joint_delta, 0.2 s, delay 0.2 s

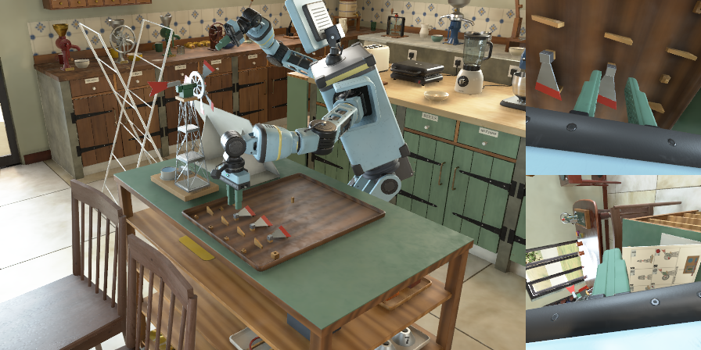R joints 126 36 -56 93 -102 78 -80, 601 -134 1321, 70 47 -55, -30 -50 -81, 0. L joints 100 69 -66 53 -100 95 21, 488 669 946, 1 -1 -100, 62 -78 1, 31. Torso joints 426. Base. Camera 372 2164 1692, 1 -92 -40, -100 -1 -1

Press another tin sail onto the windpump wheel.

R500499500499500500500500 L479499499495507478496500 B500500500
